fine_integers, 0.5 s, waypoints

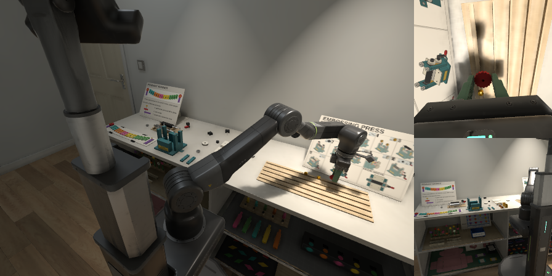R 614 -487 58, 0 0 -100, -100 -1 0, 37. Base. Camera -307 -324 654, 75 45 -49, 53 -85 1
61416,-48697,5785,22347,-22063,56,3701,0,0,0

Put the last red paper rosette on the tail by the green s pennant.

60181,-29681,8274,22321,-22033,66,0,-4,-1,1
